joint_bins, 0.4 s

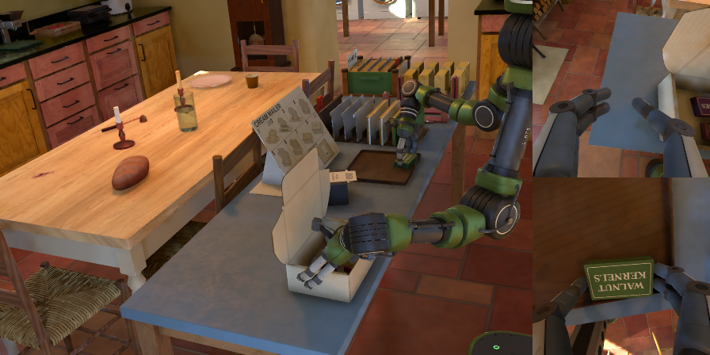R joints 33 18 79 39 -110 73, 515 -422 30, 3 0 -100, -14 -99 0, 89, tips 0 -55 146, 12 51 146, -12 51 146. L joints 56 14 95 61 -111 42, 502 542 156, 70 4 -71, 4 -100 -1, 29, tips 0 23 145, 12 -22 147, -12 -23 147. Torso joints 624. Base. Camera 33 1586 915, 42 -81 -41, -90 -42 -11

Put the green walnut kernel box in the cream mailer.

128 128 128 128 128 128 142 128 137 128 128 124 128 128 124 128 128 128 128 128 128 128 59 128 128 128 128 128 128 128 128 128 128 128 128 128
